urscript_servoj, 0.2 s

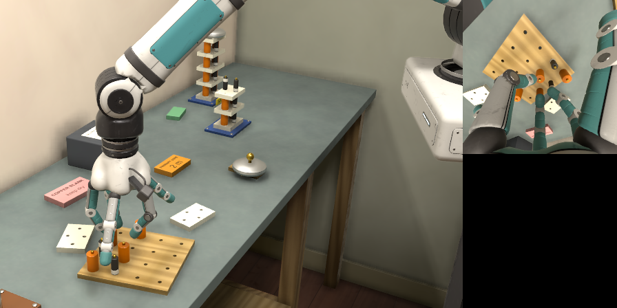R joints -18 60 75 0 45 36, 669 197 78, 0 -1 -100, 95 -31 0, 29, tips 0 -22 147, 112 -37 129, 13 18 146, -13 18 146, -111 -36 131. Torso joints 778. Camera 437 1116 673, 5 -90 -43, -100 -8 5
servoj([-0.3130, 1.0431, 1.3119, -0.0075, 0.7872, 0.6303])
rq_move(208)
set_thumb([0.000, -0.022, 0.147])
set_index([0.112, -0.037, 0.129])
set_middle([0.013, 0.018, 0.146])
set_ring([-0.013, 0.018, 0.146])
set_little([-0.111, -0.036, 0.131])
set_torso([0.778])

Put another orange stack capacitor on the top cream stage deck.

servoj([-0.3126, 1.0768, 1.2981, -0.0077, 0.7676, 0.6302])
rq_move(209)
set_thumb([0.000, -0.022, 0.146])
set_index([0.112, -0.036, 0.130])
set_middle([0.013, 0.018, 0.147])
set_ring([-0.013, 0.018, 0.147])
set_little([-0.114, -0.037, 0.128])
